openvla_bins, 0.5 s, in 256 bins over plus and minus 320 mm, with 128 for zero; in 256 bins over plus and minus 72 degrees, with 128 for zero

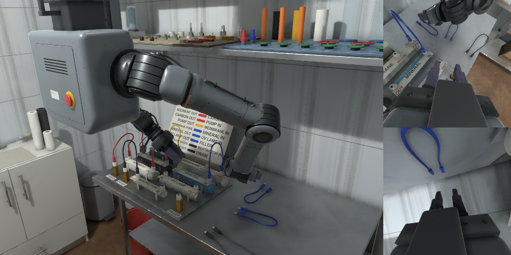R 282 209 1335, 57 24 78, -72 -30 62, 27. L -49 123 1236, 71 70 5, -28 35 -90, 36. Base. Camera 1615, -3 -94 -35

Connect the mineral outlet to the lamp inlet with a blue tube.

129 139 132 125 128 120 73 128 129 128 128 128 128 99 128 128 128
